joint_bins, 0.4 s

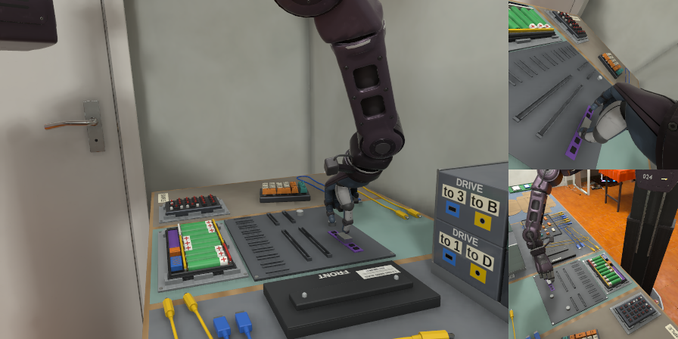R joints 66 53 -123 61 -7 31 70, 462 -317 39, 0 1 -100, 54 84 1, 24, tips 13 14 104, 13 64 105, 6 37 62, -8 34 55, -18 33 50. Torso joints 812. Base. Camera -119 -626 290, 73 64 -22, 65 -76 -5

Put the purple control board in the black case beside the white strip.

121 122 132 111 131 137 125 75 128 128 128 128 128 128 128 128 128 128 128 128 128 128 128 128 128 128 128
